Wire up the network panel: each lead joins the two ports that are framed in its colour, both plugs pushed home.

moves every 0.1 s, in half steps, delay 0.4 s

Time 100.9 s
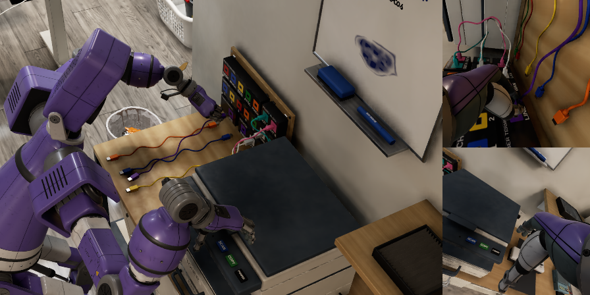C545 R513801481500600500593500538096t515488623i521606624m504606625r487607622e460816453 L516894685563571533454500589001t515464624i516439625m507456563r490457556e406842685

L513502507
L512500505
L510500506
L509500504
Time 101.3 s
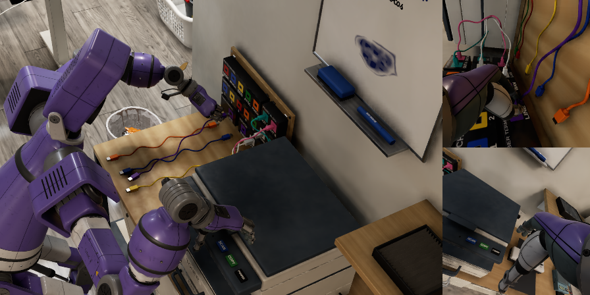C545 R513801481500600500593500538096t515488623i521606624m504606625r487607622e459816452 L517894685563571533454500589001t515464624i516439625m507456563r490457556e406842685

hold
hold
hold
L506500506502504499500
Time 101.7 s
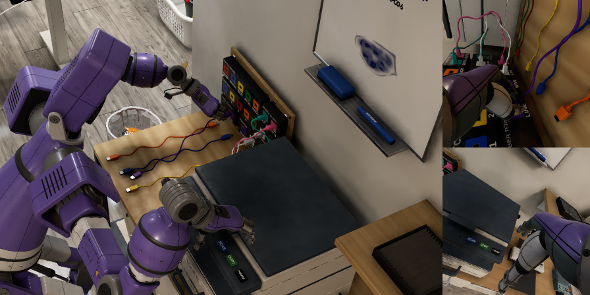C545 R513801481500600500593500538096t515488623i521606624m504606625r487607622e460816453 L519894686562571532454500589001t515463624i516439625m507456563r490457556e409843684

L508500507502508499500
L509502509500510500500
L511502508500510500500
L511500508499510498500
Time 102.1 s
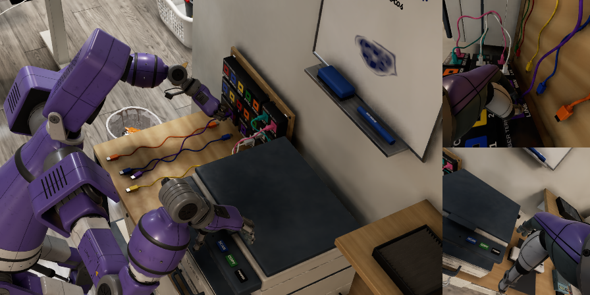C545 R513801481500600500593500538096t515488623i521606624m504606625r487607622e459816452 L520894686563571532454500589001t516463624i516439625m507456563r490457556e410843684

L512500510499510498500
L513500511502510499500t501472487m500499499
L516500512502508499500
L517500511
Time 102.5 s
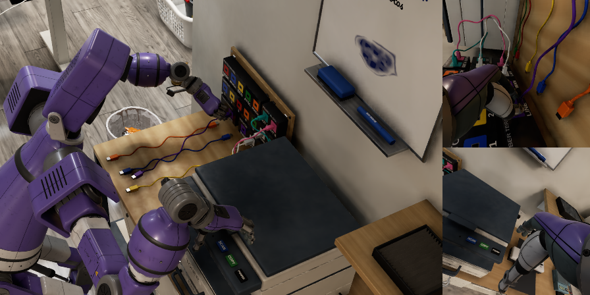C545 R513801480500600500593500538096t515488623i521606624m504606625r487607622e459816452 L521894687565571527462500592001t518463624i516439626m507456563r490457556e413845682

L518500513
L516502509
hold
hold
